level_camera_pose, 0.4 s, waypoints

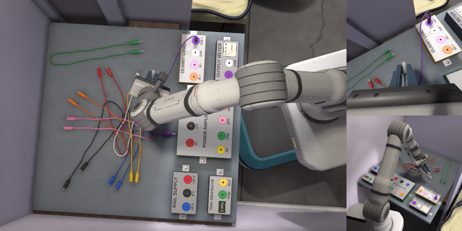R -74 1306 251, 2 78 63, 91 24 -33, 11. Base. Camera 1427, -1 100 10, 100 1 0
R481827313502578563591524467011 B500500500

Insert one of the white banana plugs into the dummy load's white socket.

R493818321472588538579544458000
